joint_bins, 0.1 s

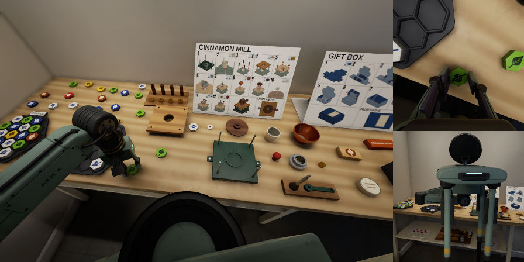R joints -101 93 85 136 -96 -91 -45, 505 178 24, 0 0 -100, 15 -99 0, 39. Torso joints 618. Base. Head -10 52. Camera 230 -13 541, 61 -11 -79, -17 -98 0

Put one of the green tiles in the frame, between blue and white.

128 129 126 127 126 127 129 64 128 128 128 128 128 128
